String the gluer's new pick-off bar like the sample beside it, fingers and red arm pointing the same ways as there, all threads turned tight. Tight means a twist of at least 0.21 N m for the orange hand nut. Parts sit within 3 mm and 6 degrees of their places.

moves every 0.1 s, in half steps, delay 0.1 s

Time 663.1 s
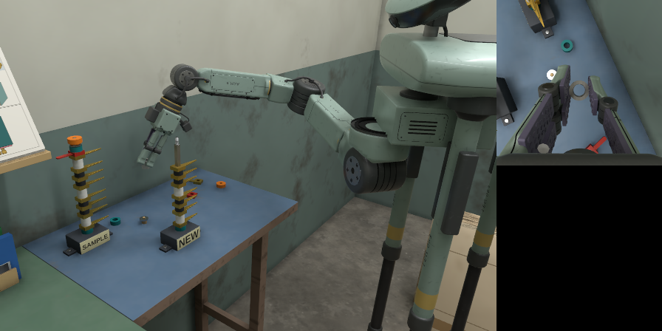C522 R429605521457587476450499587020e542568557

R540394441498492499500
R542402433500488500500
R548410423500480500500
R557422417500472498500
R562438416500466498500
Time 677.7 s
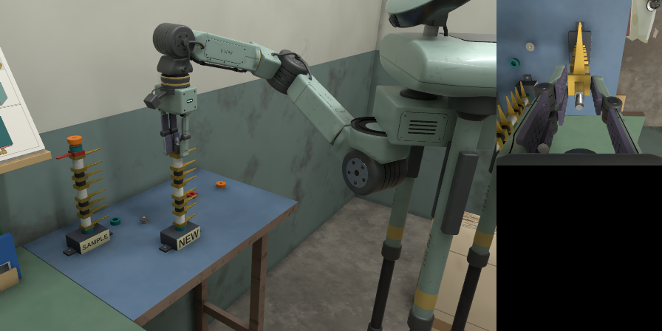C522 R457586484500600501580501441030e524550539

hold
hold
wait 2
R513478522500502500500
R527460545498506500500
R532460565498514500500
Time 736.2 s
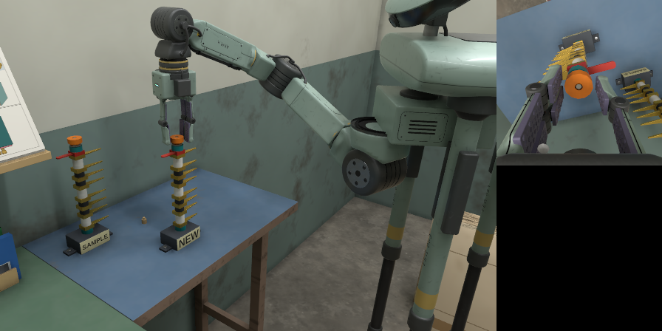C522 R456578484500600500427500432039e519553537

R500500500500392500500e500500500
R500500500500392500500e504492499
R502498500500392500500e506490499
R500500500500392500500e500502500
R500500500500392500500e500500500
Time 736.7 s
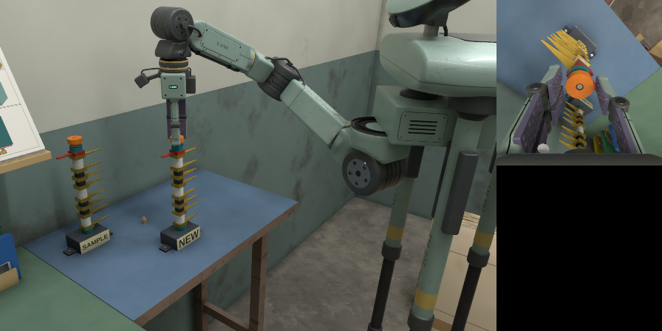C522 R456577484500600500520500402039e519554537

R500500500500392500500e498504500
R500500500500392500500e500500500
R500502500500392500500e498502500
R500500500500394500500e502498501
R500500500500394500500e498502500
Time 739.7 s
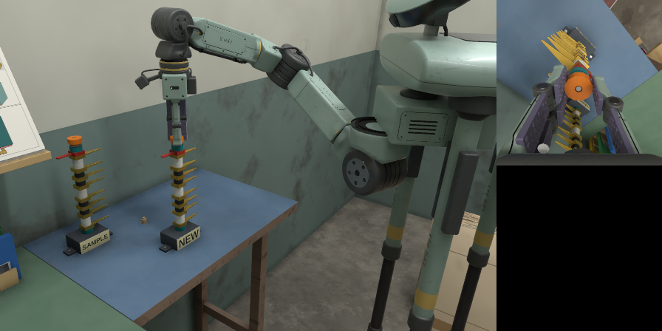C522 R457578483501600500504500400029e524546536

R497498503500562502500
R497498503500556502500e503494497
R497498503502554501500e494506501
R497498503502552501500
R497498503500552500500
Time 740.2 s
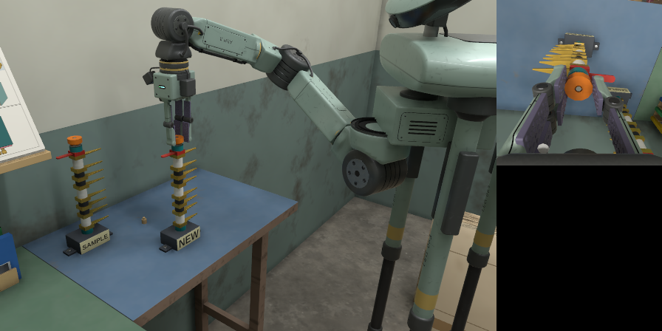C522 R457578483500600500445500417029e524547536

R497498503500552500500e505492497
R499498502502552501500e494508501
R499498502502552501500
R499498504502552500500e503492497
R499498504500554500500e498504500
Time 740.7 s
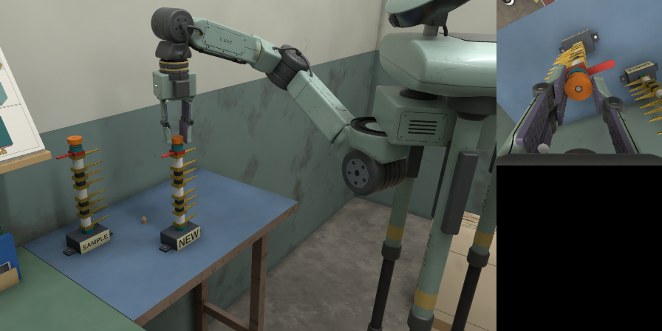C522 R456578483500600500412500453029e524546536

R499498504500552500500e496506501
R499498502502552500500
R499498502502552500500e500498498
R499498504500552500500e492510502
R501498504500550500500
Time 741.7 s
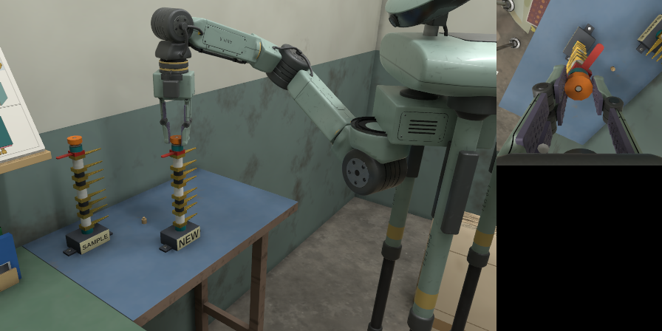C522 R456578483500600500400500503029e524546536

R500500500500502500500
R500500500500508500500
R500500500500514500500
R500500500500516500500
R500500500500512500500
hold
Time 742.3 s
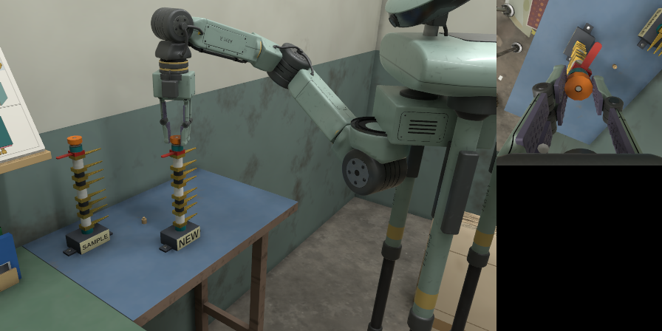C522 R456578483500600500401500511029e525545536

hold
R500498500500502500521
R500494500
R500478500
R502464500500502500500
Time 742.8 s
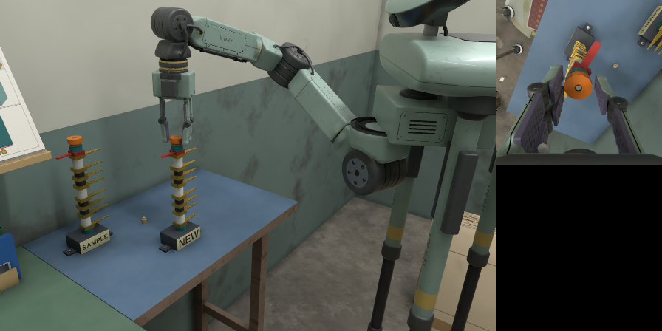C522 R456577484500600500401500512041e525545536

R512454499
R526448498
R548452495e525484502
R566462493e532492515
R579476494e542494523
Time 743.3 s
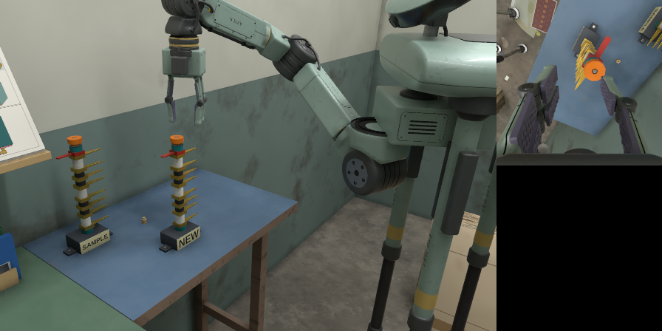C522 R464564483499600500401500513050e528540534

R585486494e549494525
R583494493e547498526
R572500493
R548502495
R530502497
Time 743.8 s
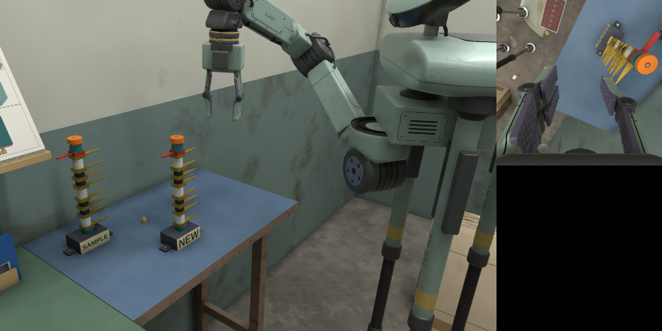C522 R485562481499600500401499513050e541538540

R514502499
hold
R500500500
hold
hold
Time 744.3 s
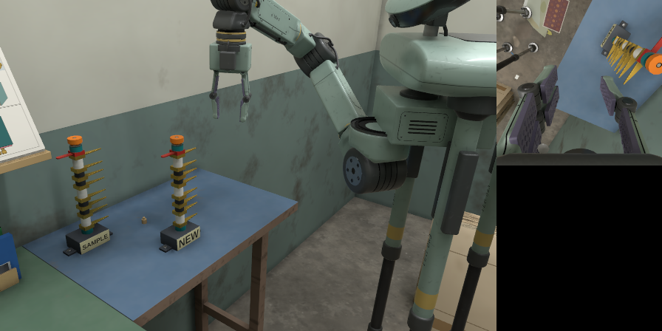C522 R487562481500600500401500513050e543538541

hold
hold
hold
hold
hold
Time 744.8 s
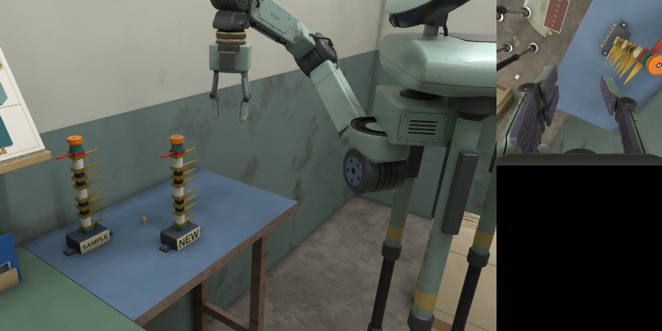C522 R487562481500600500401500513050e543538541

done
